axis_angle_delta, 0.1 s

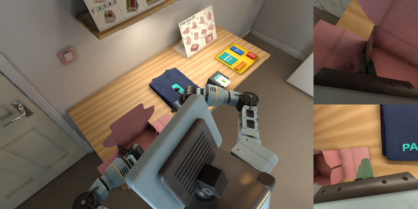R 537 -299 81, 26 31 -91, 8 -95 -30, 0. L 532 102 24, 52 15 -84, 25 -97 -2, 3. Base. Camera 162 177 1090, 41 -36 -84, -66 -75 0

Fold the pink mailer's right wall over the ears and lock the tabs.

right position: -0.6 -0.3 -2.1; rotation: 0.99 0.12 -0.01 1.1
left position: -0.1 -0.1 -1.5; rotation: -0.82 0.35 -0.45 1.2; gripper: 0.0
base: 0.0 0.0 0.0
